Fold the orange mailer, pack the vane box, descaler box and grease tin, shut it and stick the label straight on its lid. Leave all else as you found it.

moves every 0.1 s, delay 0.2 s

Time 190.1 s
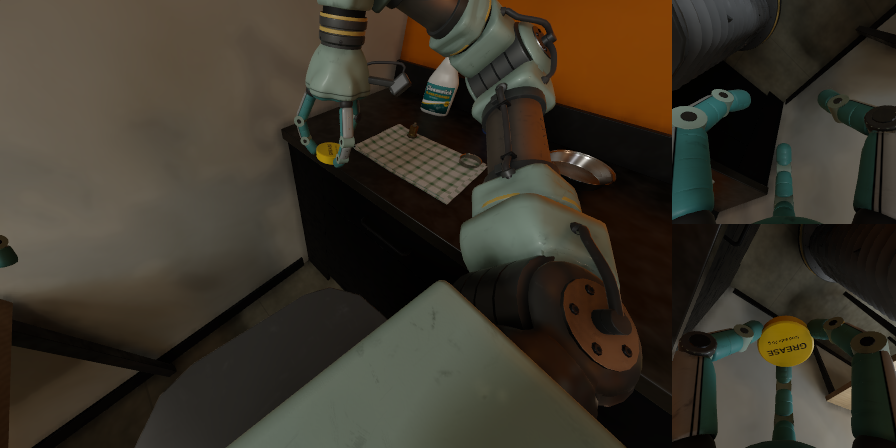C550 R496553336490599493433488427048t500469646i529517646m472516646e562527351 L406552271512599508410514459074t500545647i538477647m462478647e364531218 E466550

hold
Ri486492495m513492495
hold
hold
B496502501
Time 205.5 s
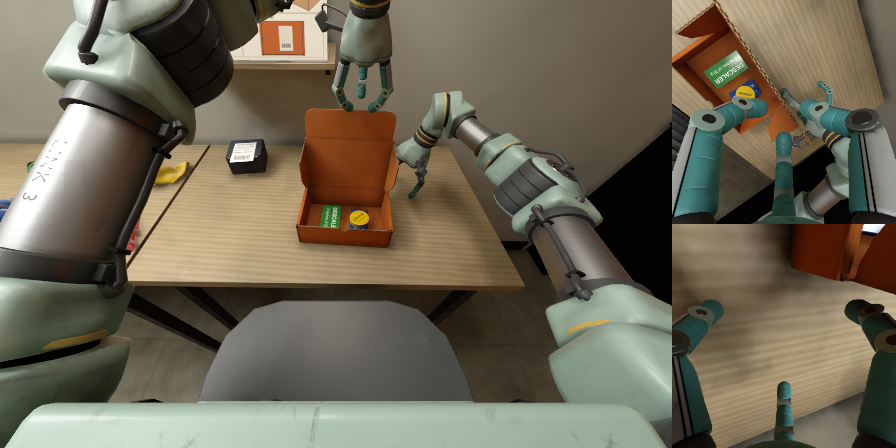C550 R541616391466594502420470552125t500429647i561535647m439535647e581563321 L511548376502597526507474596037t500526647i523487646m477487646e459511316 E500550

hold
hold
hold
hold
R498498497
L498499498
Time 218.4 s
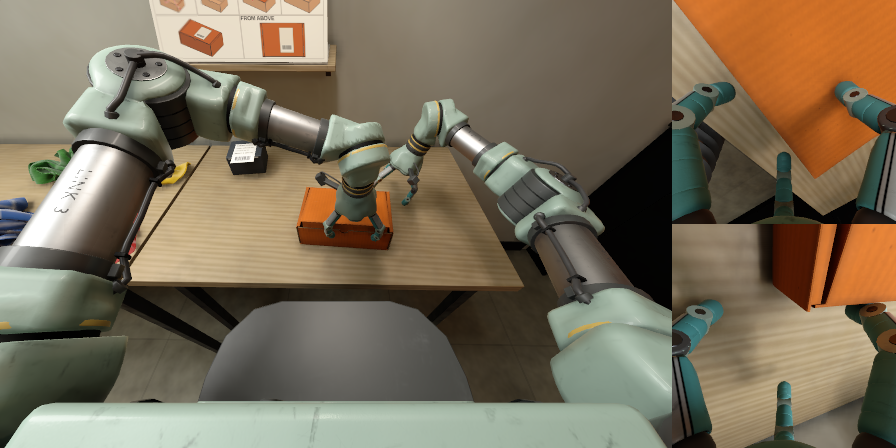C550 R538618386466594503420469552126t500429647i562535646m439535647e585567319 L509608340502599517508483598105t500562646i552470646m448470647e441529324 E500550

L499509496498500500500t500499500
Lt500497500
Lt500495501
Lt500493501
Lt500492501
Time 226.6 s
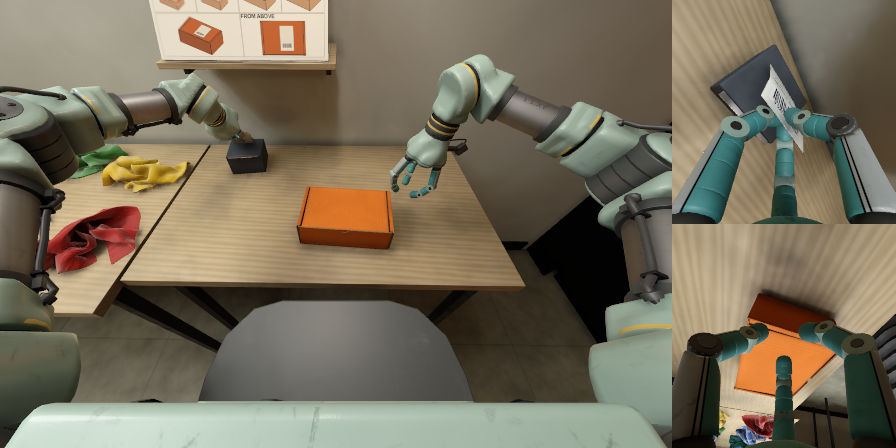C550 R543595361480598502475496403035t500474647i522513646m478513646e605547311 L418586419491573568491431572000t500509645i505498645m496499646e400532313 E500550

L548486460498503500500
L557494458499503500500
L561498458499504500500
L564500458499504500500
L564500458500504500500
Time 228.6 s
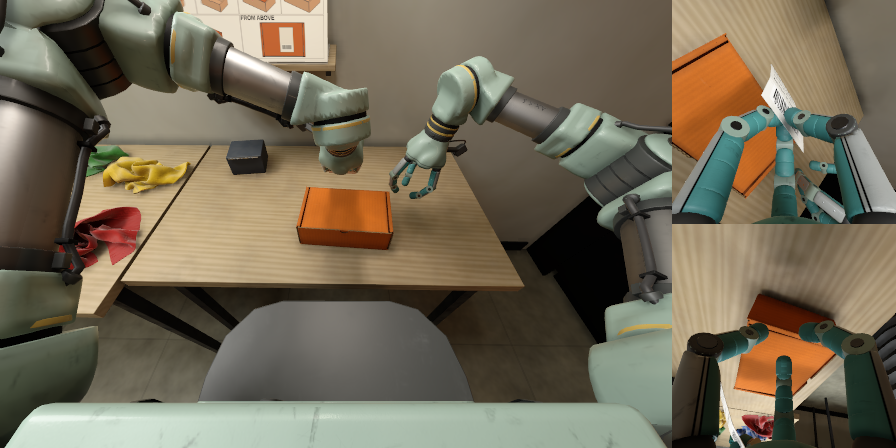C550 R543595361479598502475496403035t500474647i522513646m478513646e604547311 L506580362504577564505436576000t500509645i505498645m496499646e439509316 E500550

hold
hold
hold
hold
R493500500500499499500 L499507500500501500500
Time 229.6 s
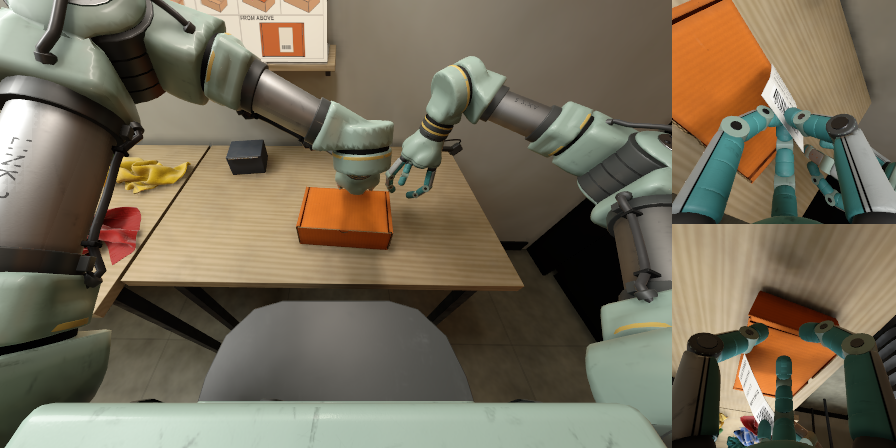C550 R539595362481598501477497403035t500474647i522513647m478513646e600547314 L510588357506577564506436576000t500509645i505498645m496499646e444512318 E500550

R477501503501497496500 L498525481
R475501503500496495500 L498525483
R469503504500495494500 L498525486
R461505504500494492500 L498523488
R453507504500493491500 L498517491
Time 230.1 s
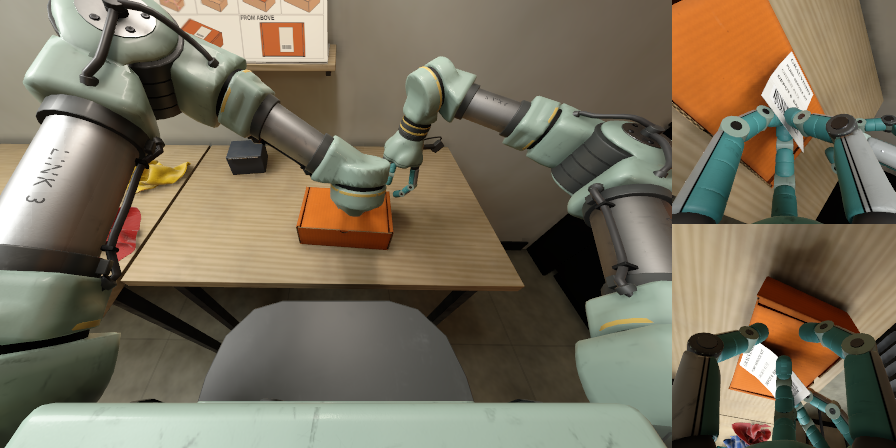C550 R530597364487599501482498402035t500474647i522513647m478513646e590545318 L510598351506577564507436576000t500509645i505498645m496499646e446518320 E500550

R450509503500492490500
R456514501502494492500
R466518499503496494500
R479519498
R490518498
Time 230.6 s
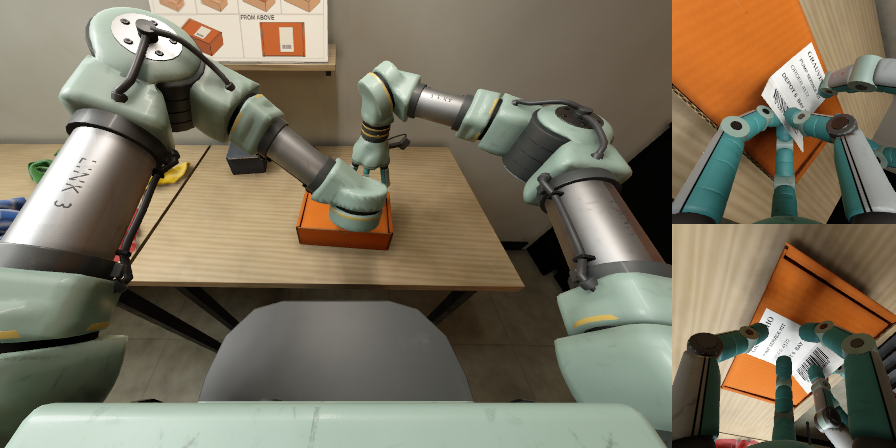C550 R514601365498600500491500400035t500474647i522513647m478513646e572544324 L510604348506577564506436576000t500509645i505498645m496499646e448521321 E500550

R496516498501500499500
R499514499
R500512499
R500512499
hold
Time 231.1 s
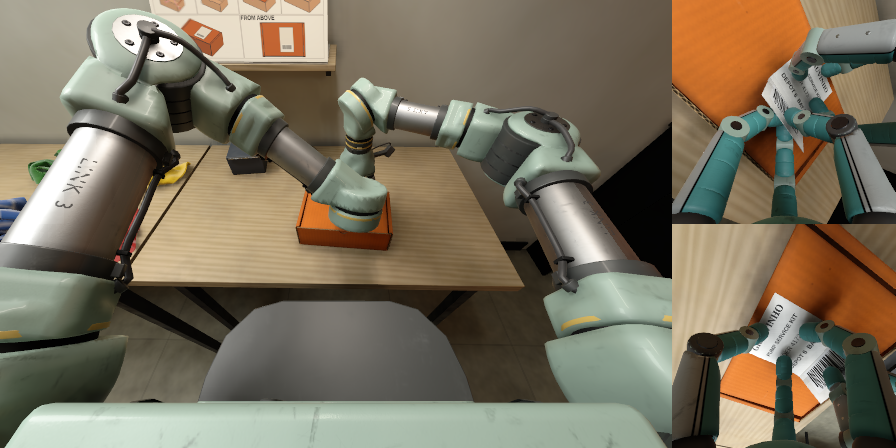C550 R511606365500600502491502400035t500474647i523512646m478512646e569546325 L509604348505577564506436576000t500509645i505498645m496499646e448521322 E500550

Rt500501500i500501501
Rt500505498i495498499m504497499
Rt500509497i489495497m510494497
Rt500512495i485492494m514492494 Lt500487491
Lt500511497
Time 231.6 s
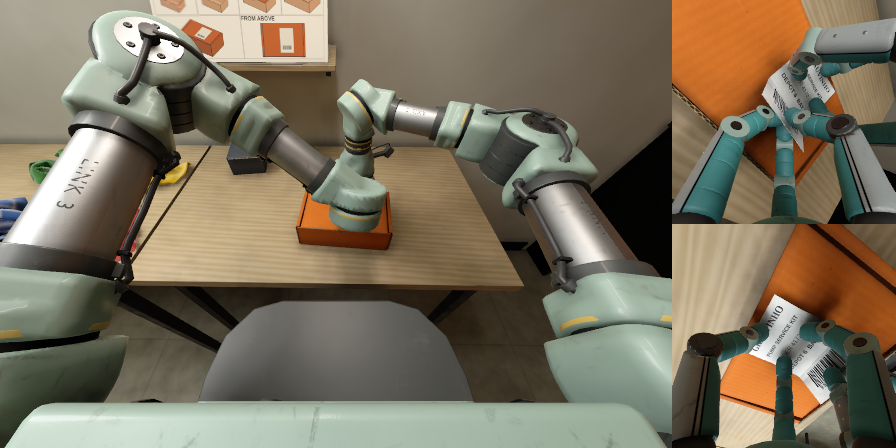C550 R510606365500600503491503400032t500477646i522512645m480512645e569547326 L509604349505577564506436577000t500509645i505498645m496499646e448521322 E500550

Rt500503500i496498499m504498499 Lt500511497
Rt500487506i512507506m487507506 Lt500511496
Rt500483507 Lt500512496
Rt500481507i512507505m487507505 Lt500508497
Rt500482507i511508505m488508505 Lt500503501
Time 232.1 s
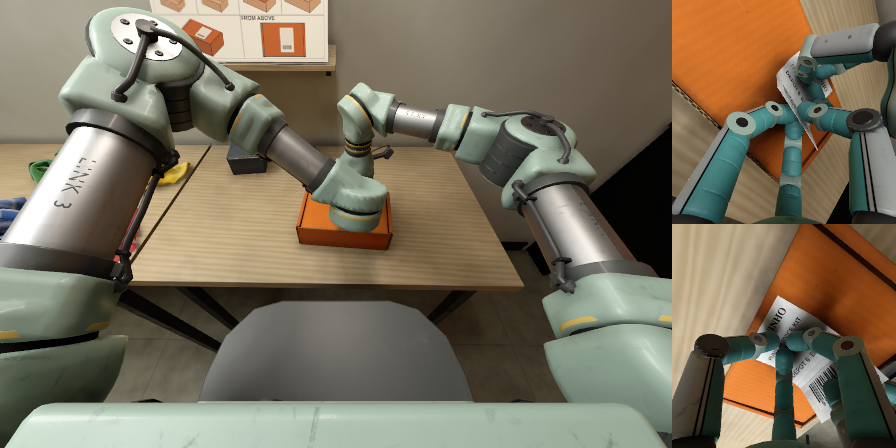C550 R511607366500600504491504400012t500485642i512506642m488506642e569547326 L509603348506577564507436576017t500525643i505511640m496512642e448521322 E500550

Rt500484506i511509505m489509505 Lt500495504
Ri511509505m489510505 Lt500491506
Rt500484505i512510505m489511505 Lt500490505
Ri512511505m488511505 Lt500490503
Rt500485504i513512505m487512505 Lt500484498
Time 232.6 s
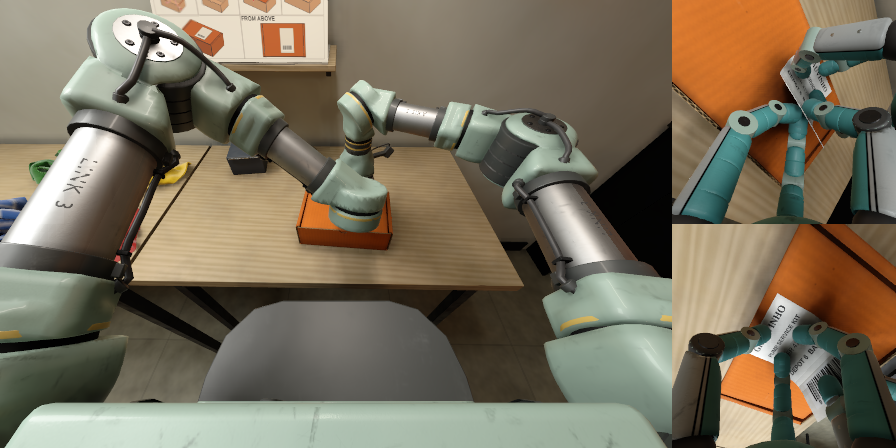C550 R510606366500600504491504400026t500476646i518508644m482508644e569547326 L509604349506577564506436576021t500527647i505513640m496514641e448521322 E500550

Ri513513505m487512505 Lt500482493
Ri513513505m487513505 Lt500486492
Ri514513505m486513505 Lt500495494
Rt500491502i514514505m486513505 Lt500501495
R501511496t500493502i515514505m485514505 Lt500503495
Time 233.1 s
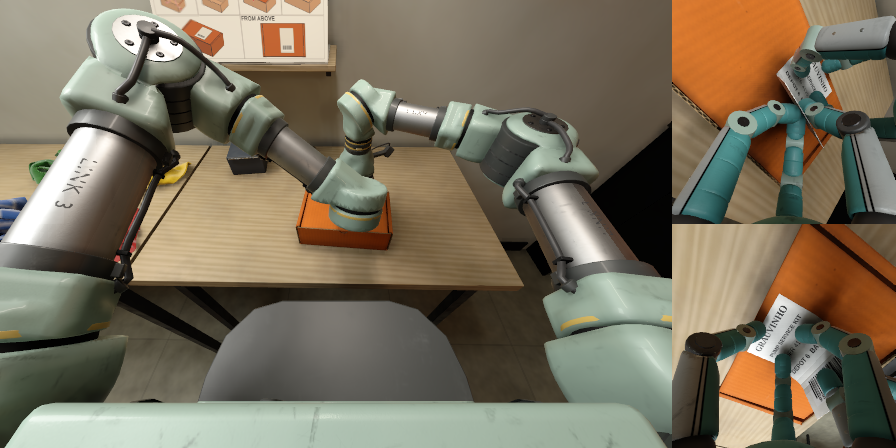C550 R510606366500600505491505400033t500470648i520510645m480510645e569546326 L509604349506577564507436576018t500525649i505512640m496512642e448521322 E500550

Rt500494501 Lt500500494
Rt500507498i516514504m484514504 L500499500t500494493
Rt500510497i517514504 Lt500487493
Ri518514505m483514505 Lt500481495
Rt500505499 Lt500481496
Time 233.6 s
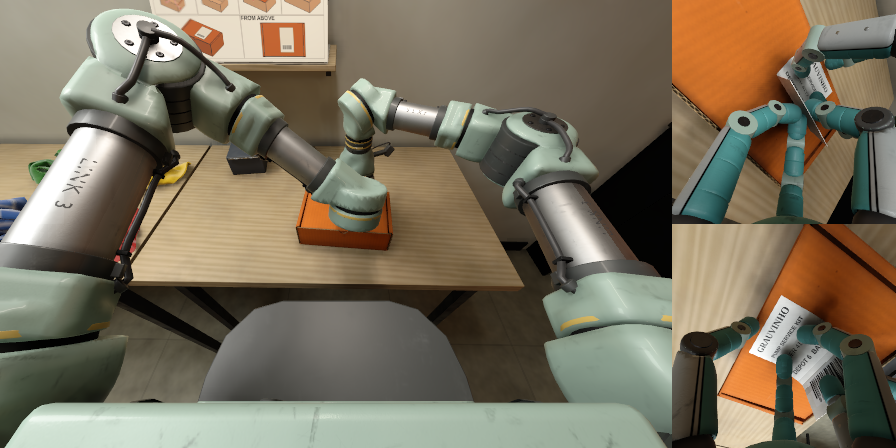C550 R511606367500600504491504400037t500467649i519512645m480512645e569546325 L509604348506577564507436577021t500528642i505513640m496513641e448521322 E500550

Ri518514505
Ri519514505m482514505
hold
Ri520514506m481514506
L499499499500500500500
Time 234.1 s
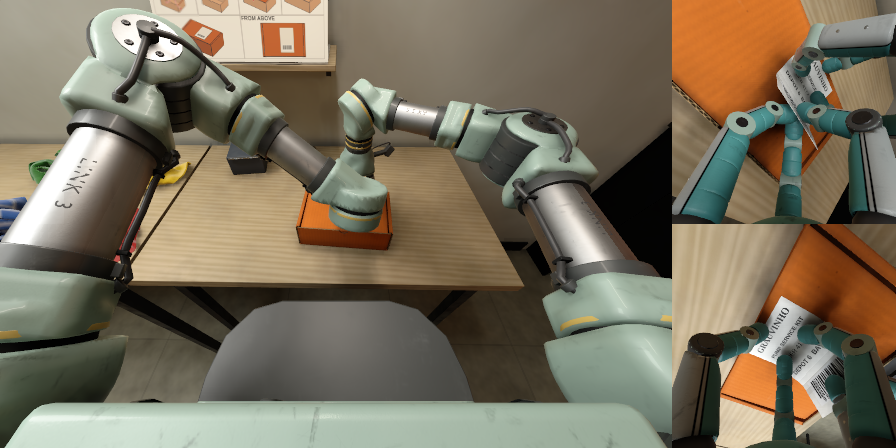C550 R511606367500600504491504400033t500474647i520512645m480512645e569546326 L510604348506577564507436577013t500522644i505509641m496510642e448521322 E500550

Ri521514506 L499499495499500500500
Rm481514505
Ri520514505m481514505 L499499495499500500500
R500499499500500500500 L500499500500500500500
R500500500i510513503m489512503 L500499502
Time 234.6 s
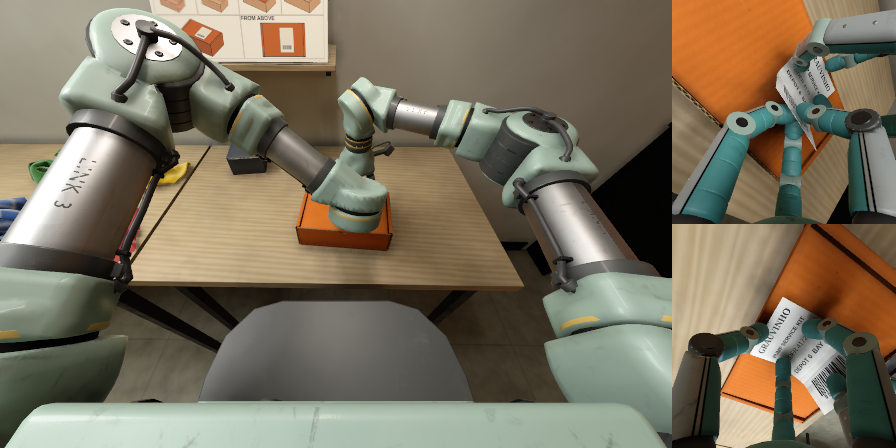C550 R511605367500600504491504400044t500474647i530514648m471514648e569546326 L509604347506577563507437577013t500522644i505509641m496510643e448521322 E500550

Ri509512502m491511502
Ri505509501m495508501
Ri503507501m498506501
Ri500506500m500504500
R500505495i498504500m502503500
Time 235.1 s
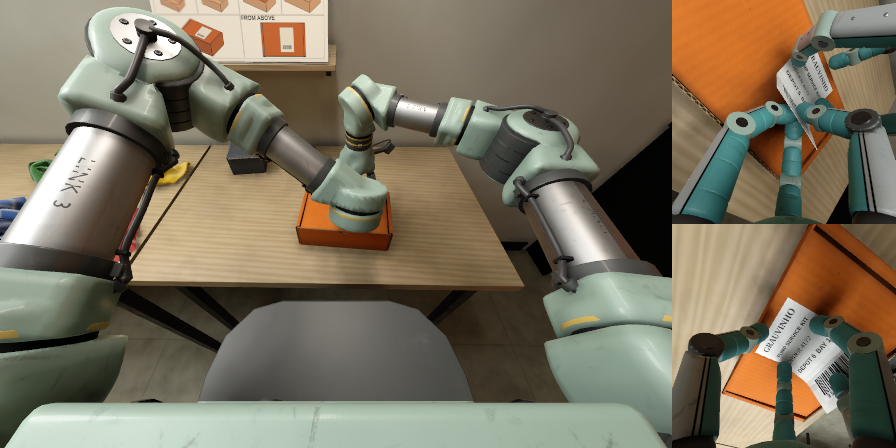C550 R511604367500600504491504400051t500474647i533518650m468519650e569545325 L509603347506577563507437577013t500522644i505509641m496510643e448521321 E500550

R501513492i496503499m504502499 L499500499
R501518489499500500500i494502499m506500499 L499501497499500500500
R501519489i492502499m508500499 L499501492498500500500
Ri490503499m509501499 L498500488496500501500
Ri489504499m510503499 L498498482494500501500
R500515495499500499500i490505500m508504500 L497497477492500501500
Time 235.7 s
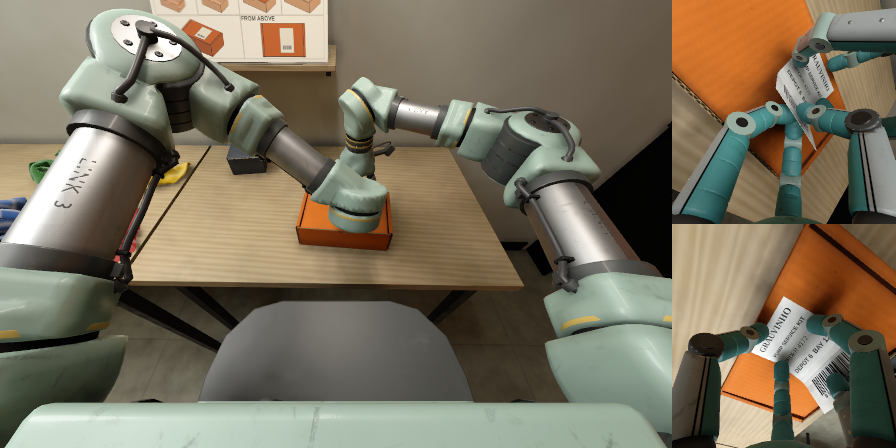C550 R511605366500600504491504400046t500474647i531513647m470513648e570546326 L509604347505578562506438578013t500522644i505510641m496510643e448521322 E500550

R501514496m506504501 L497497472490500501500
Ri497502501m502501501 L497497469489501501500
Rt500501500i500499502m501501502 L497499466489501501500
Ri502498502m497498502 L497501467491500501500m536508465
Rt500501500i504497502m495497502 L497501474
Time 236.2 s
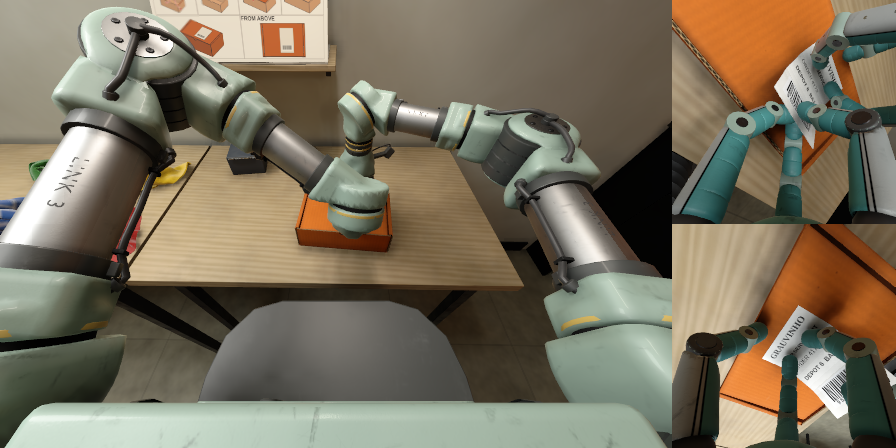C550 R511606365500600504491504400035t500473647i517519645m484518645e570547326 L508604338505584553507446584014t500523644i505510641m496510643e446520322 E500550

Ri505495502m494495502 L498500481496500500500
Rt500498501i506494503m493494503
Rt500497501i508495503m492495503
Rt500496501m491495503
Rt500496502i510495504m490495503
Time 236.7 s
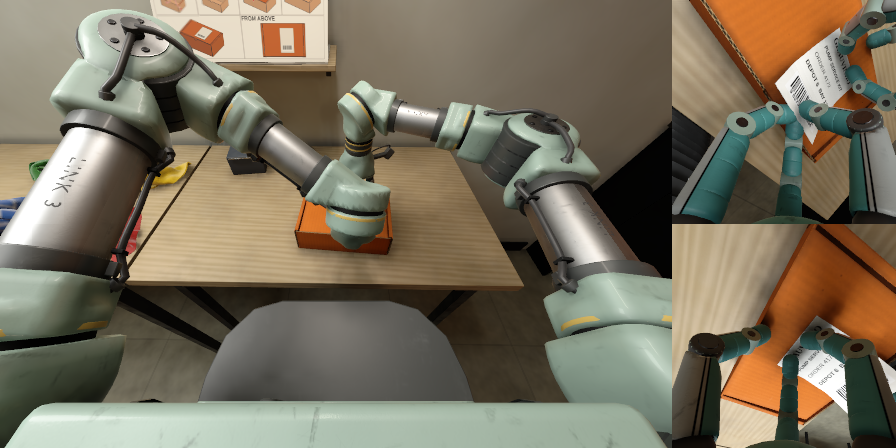C550 R510606364500600503491503400031t500477646i516517645m484517645e570547326 L508605332504588548507452587015t500525645i505510641m496510643e446521322 E500550

R502511500t500495502i509498504m490497503 L500499496
R502506500i511498504m489497503 L500499500
R502500499i512498504m488497503 L501498505
R502495499t500494502i513497504m487497503 L501495507
R502490499t500495502i514497503m489499503 L501492508
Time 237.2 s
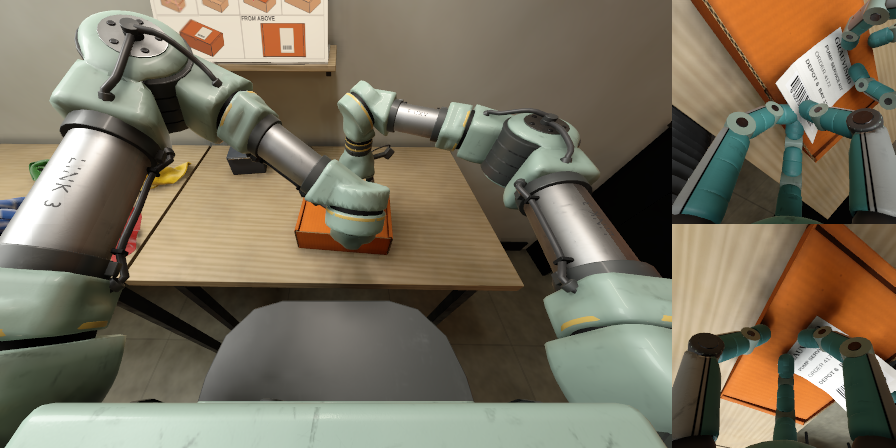C550 R510606364500600502491502400030t500476646i517514645m481512645e570546326 L508605332504588548507452588015t500524645i505510641m496510643e446521322 E500550

R501486500t500499500 L501487507
R501484501t500502500i505500501m499502501 L500484506
R500483503t500503499i495502499m506502499 L500481506e495489496
R500486504i492502498m508502498 L500482507e495489496
R500490503 L500482507
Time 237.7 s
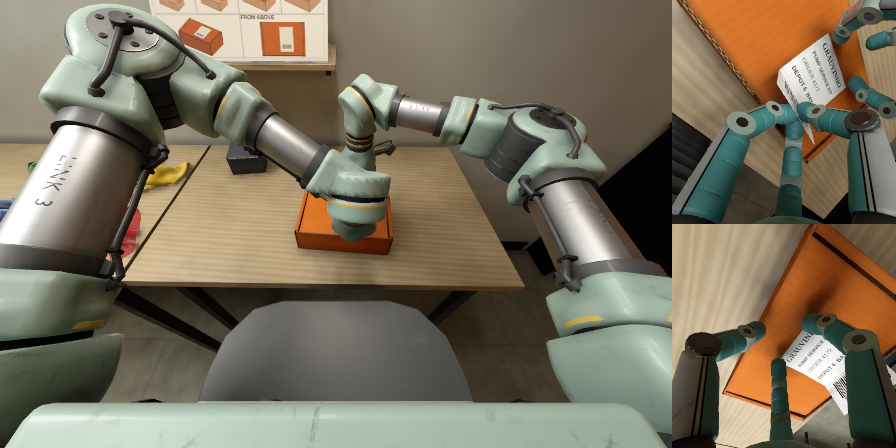C550 R511602364500600503491503400045t500472647i530511649m470511649e570543325 L508601335504588547508453588014t500522644i505510641m496510642e444518320 E500550

L500484506
L500487504
hold
hold
hold
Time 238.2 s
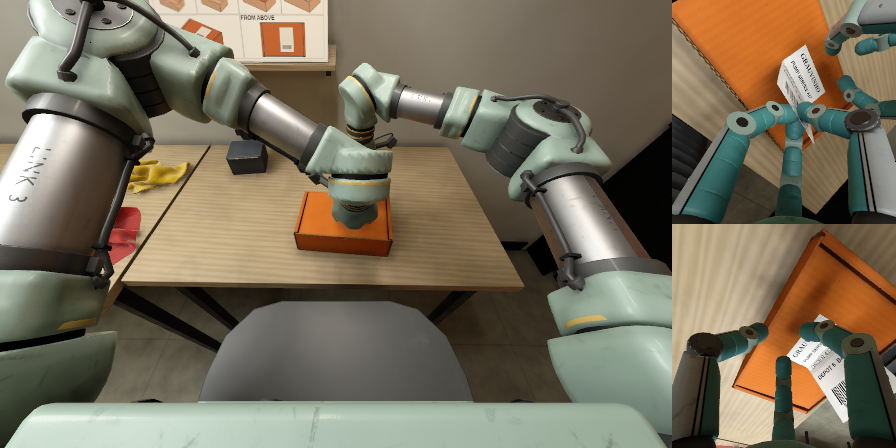C550 R511600365500600503491503400036t500474647i523513647m477513647e570542325 L508596337504588547507453588014t500522644i505510641m496510642e443515319 E500550

hold
hold
R498506496 Lt500499500i483497492m520499489
R497513494 L500498499t500487495i481498491m521500488
R497517494 Lt500475487i470505477m533506473
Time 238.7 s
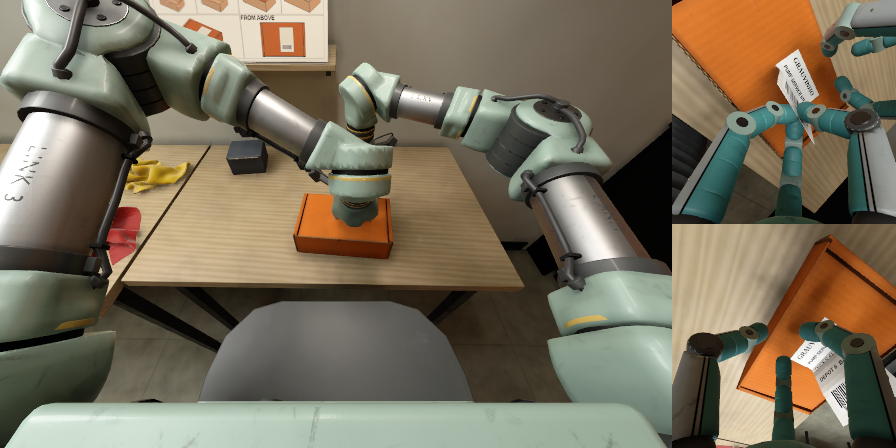C550 R511600365500600503491503400036t500474647i523513647m477513647e570542325 L508595337504588547507453588014t500522644i505510641m496510643e443515319 E500550

R498515495 L500498500t500473484i466508469m536510466
R499513497 Lt500475485i464510468m537512465
R500511498 Lm537513464
R500511499 L500498500
R500511499
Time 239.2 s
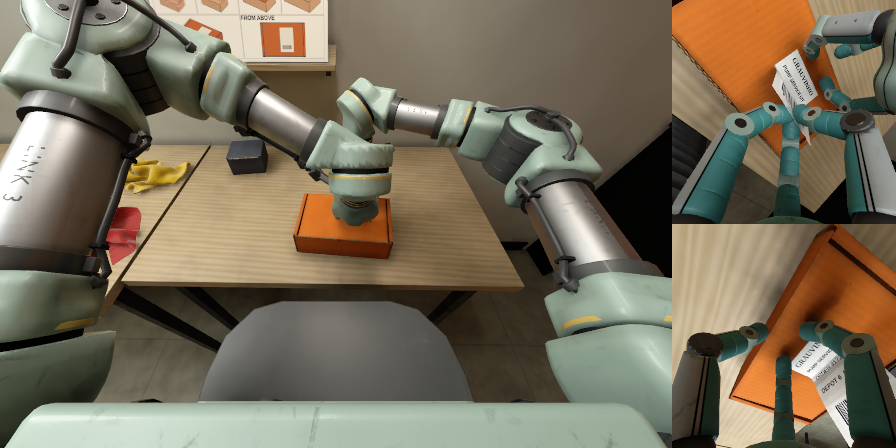C550 R510606364500600503491503400036t500474647i523512647m477513647e570546325 L509595338504588547508453588006t500517643i505506643m496507644e443514319 E500550

Ri499501500 Lt500476485
Rm501501501
L499500501
R501510500500500500500i498502501
Ri498502502m500502502
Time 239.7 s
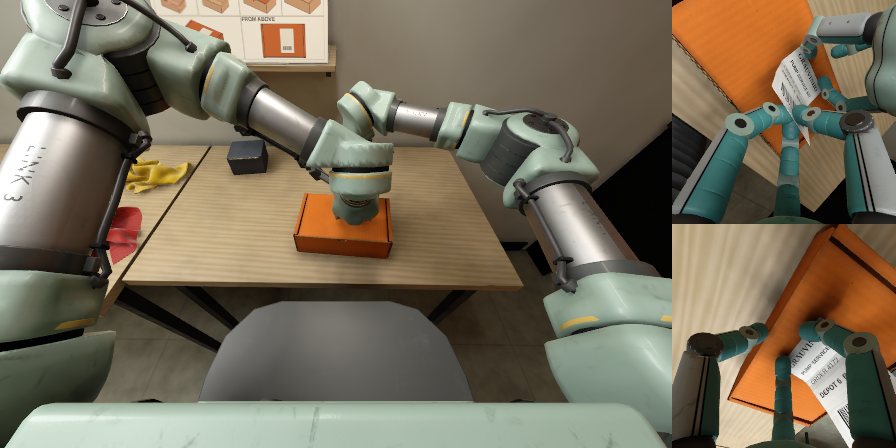C550 R510606365500600503491503400036t500474647i524512646m478512646e570547326 L509595339504588547508453588006t500517643i505506643m496506644e443515320 E500550

hold
Ri497502502
hold
L500499500501500500500
Rm501502501 L499495502504500500500
R500510500 L499491503508500500500
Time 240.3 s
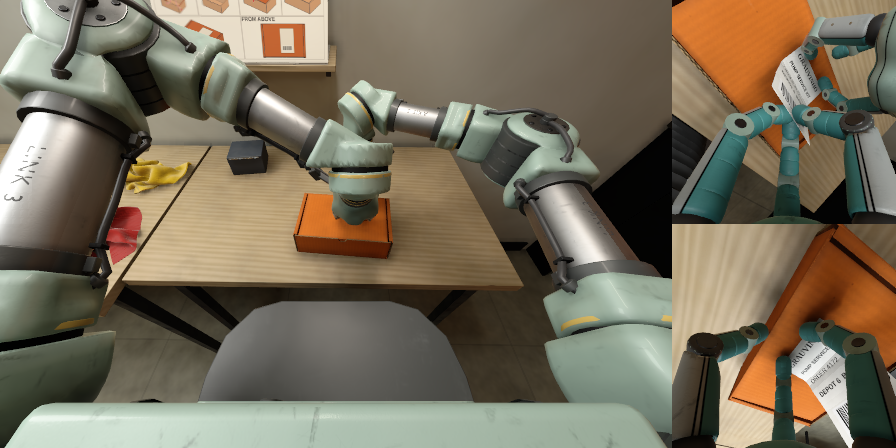C550 R510606365500600502491502400036t500474647i523512646m477513646e570547326 L509595339504588547507453588006t500517643i505506643m496506644e442515320 E500550

R501506503 L499488505511500499500
R503500507500500500500i497502502 L499487505512500499500
R509493509500501502500 L499487506513500499500
R517485509499502505500 L499487506512500499500
R527480506499504507500m501499500 L500489504509500499500
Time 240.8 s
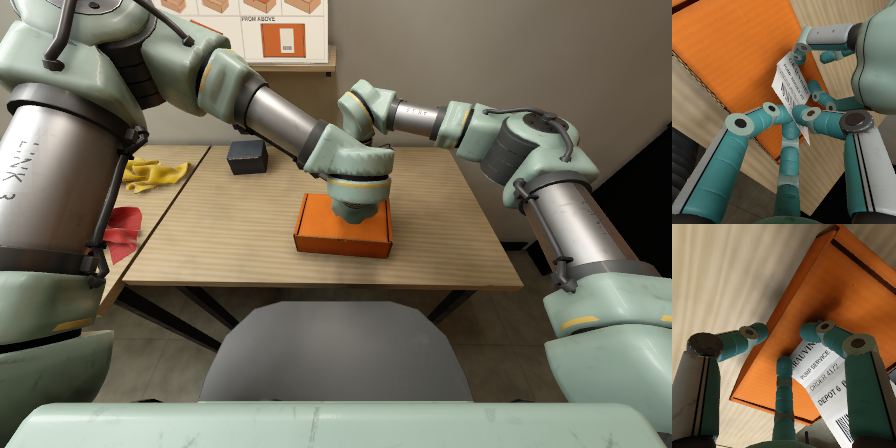C550 R511606366500600502491502400037t500474647i522515647m477515647e569546326 L508591340505582557507443582006t500517643i505506643m496506644e444511318 E500550

R535476500499505509500i501498499m500498499
R543479494499506509500i502498499 L501495498503500500500
R548483489500507509500 L500498498
R551486487500508508500i502499499 L500499499
R550488486500508507500
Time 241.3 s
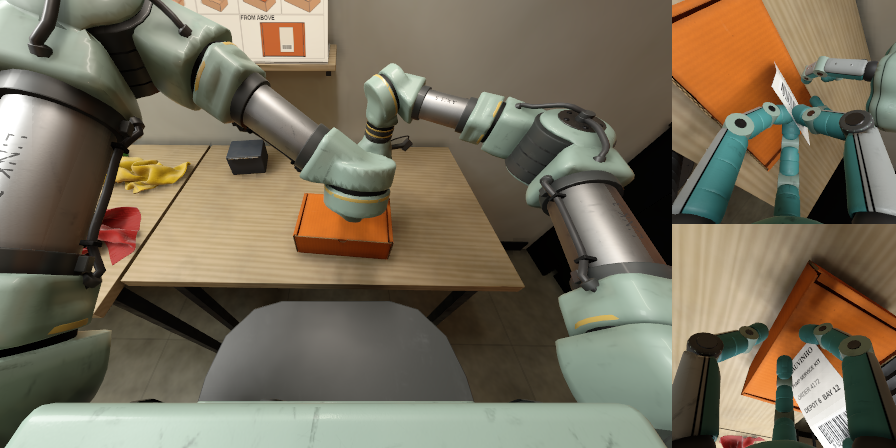C550 R522599367490600501486499401035t500474647i521513647m478513646e584544321 L508588341505576564507435576006t500517643i505506643m496506644e446509316 E500550

R537491489499506505500
R521494492499503503500
hold
R501498498 Lt500478487i464513467m538515462
hold
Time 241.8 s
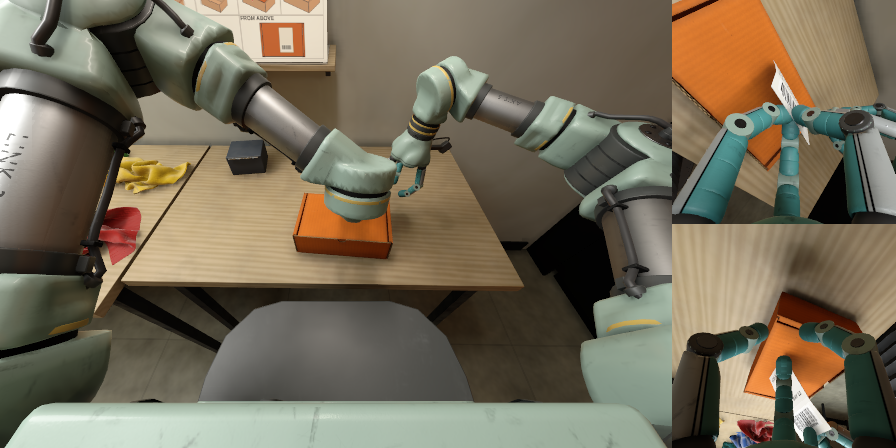C550 R537596363483598502478498403035t500474647i522513646m478513646e598545314 L508588341505576565507435576003t500515642i505505643m496505645e445509316 E500550

Li464513466
hold
Lt500478486
hold
L499498498
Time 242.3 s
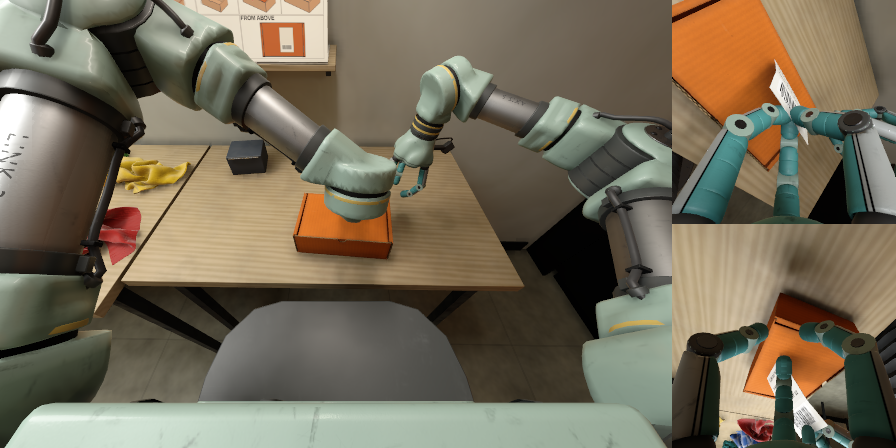C550 R537596363482598501478497403035t500474647i522513646m478513646e599545314 L508588341505576565507435576003t500515643i505505644m496505645e446509316 E500550

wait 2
R496499497 L500497507
R492499494501499499500 L500497514
R489499492501498498500 L500501515
R488499492 L499507508
R488499492500498498500 L499513498
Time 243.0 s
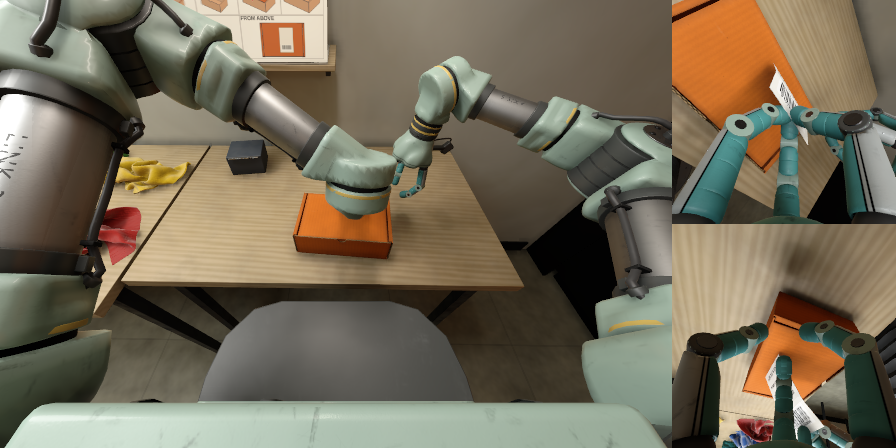C550 R536596362483599502479498402035t500474647i522513646m478513646e598545315 L509588344505576565507435576003t500515643i505505644m496505645e445509317 E500550

R488500491500498498500 L499518489
R488500491500498498500 L498522483
R488500491500498498500 L498524481
R488499492500498498500 L497524482e512514505
R486500492500498497500 L498524484e510514506
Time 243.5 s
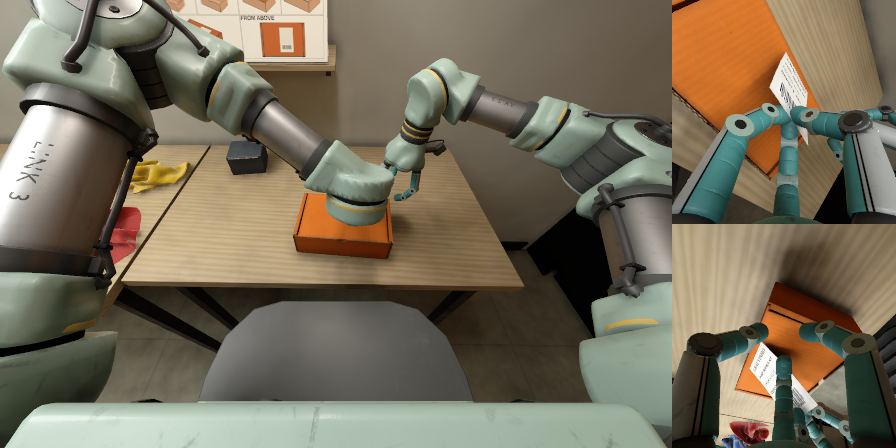C550 R532596359486599501481499402035t500474647i522513646m478513646e596545316 L508595342505576565507435576003t500515643i505504644m496505645e447513318 E500550

R476502494500496496500 L498524486e512515505
R464505496500494493500 L498523488
R453508499500493492500 L498517491
R448510500500493491500
R454514499501495492500
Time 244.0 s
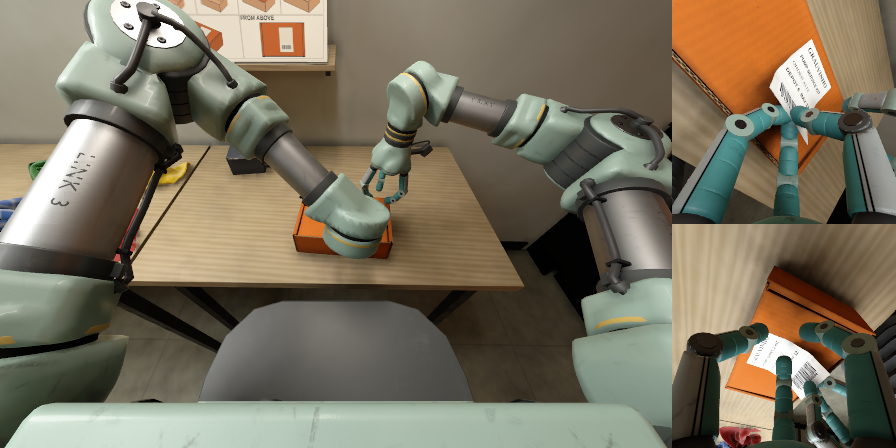C550 R522598357492600500487499401035t500474647i522513646m478513646e586543320 L508604337505576565507435576003t500515643i505504644m496505645e452519320 E500550

R464518498503496493500e460510512
R478519497
R489519498
R496516498
R499514499
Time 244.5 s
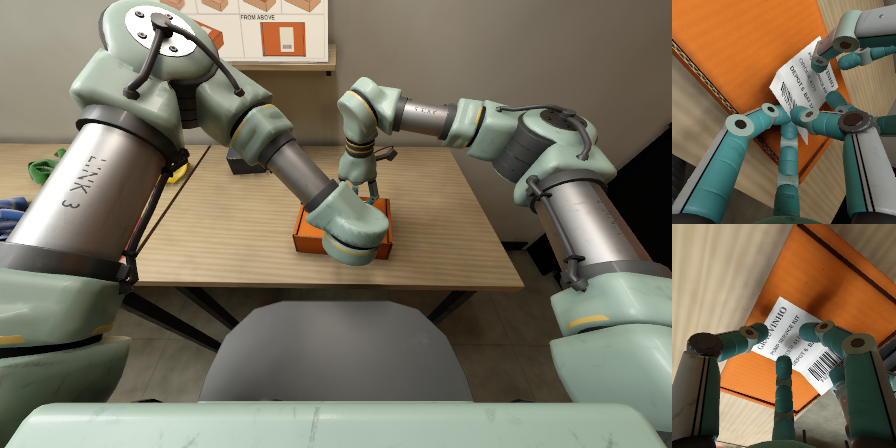C550 R510604357500600502492502400036t500474647i522513646m478513646e573546324 L508605336505576565507435576003t500515642i505504644m496505645e453519320 E500550

R500510499
hold
Ri499501501 Lm539515461
Rm499501502
Ri499501502m498501502
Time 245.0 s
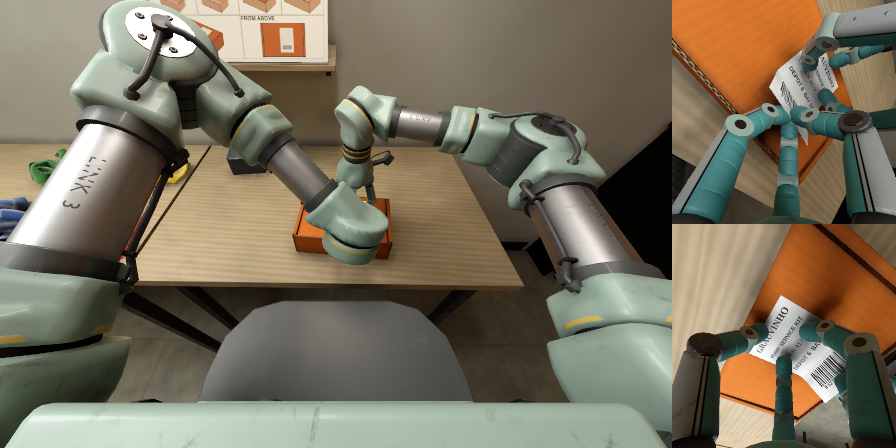C550 R509606358500600503492503400035t500474646i523513646m479513645e572547325 L508605337505576565507435576003t500515643i505504644m496505645e453519321 E500550

hold
Lt500495496i477506483m526508478
Rm498501502 Lt500518501i497494499m500493499
Ri499501502m498501503 Lt500515499
Rm497501503 Lt500515499m502494498
Ri498501502 Lt500520501
Lt500515503
